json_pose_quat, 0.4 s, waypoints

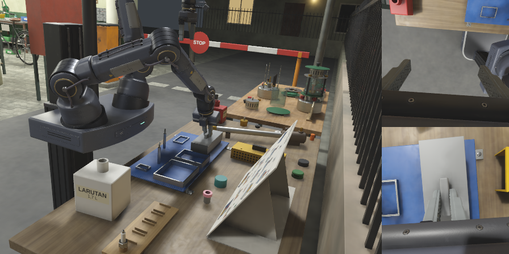R 400 252 91, 0 40 -92, 100 1 1, 13. L 161 467 471, 0 0 -100, 0 -100 0, 110. Base. Camera 849 -965 592, -38 86 -35, 90 43 7
{"right": {"position": [0.400, 0.252, 0.091], "rotation": [0.144, -0.687, -0.697, -0.146], "gripper": 0.013}, "left": {"position": [0.161, 0.467, 0.471], "rotation": [0.000, 1.000, 0.000, -0.001], "gripper": 0.110}, "base": [0.000, 0.000, 0.000]}

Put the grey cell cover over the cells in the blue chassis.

{"right": {"position": [0.399, 0.251, 0.083], "rotation": [0.143, -0.687, -0.697, -0.146], "gripper": 0.008}}
